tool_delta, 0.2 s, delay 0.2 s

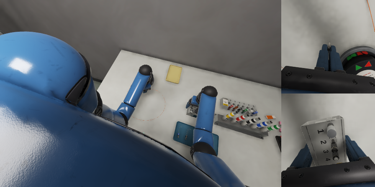R 373 786 314, 0 100 0, -94 0 34, 74. L 29 760 442, 0 100 0, -35 0 94, 8. Base. Camera 1606, 0 88 48, 100 0 0

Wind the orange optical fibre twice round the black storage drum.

R500500499500500500490 L410512488500500495492 B500500500
